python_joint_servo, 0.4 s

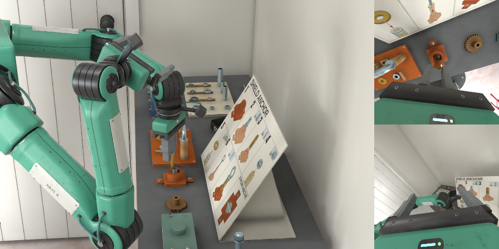R joints 38 35 41 135 -87 98 29, 415 -362 454, 75 65 -7, 57 -71 -42, 110. L joints 81 -8 -87 76 -99 91 36, 526 -195 86, 0 -1 -100, -74 -68 1, 24. Torso joints 587. Camera -7 -1615 951, 34 82 -45, 92 -38 0
right.servo_j([0.662, 0.602, 0.719, 2.361, -1.516, 1.705, 0.512])
right.gripper.move(0.110)
left.servo_j([1.419, -0.138, -1.520, 1.321, -1.736, 1.586, 0.627])
left.gripper.move(0.024)
torso.move(0.587)

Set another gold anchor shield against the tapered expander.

left.servo_j([1.435, -0.138, -1.508, 1.326, -1.723, 1.600, 0.630])
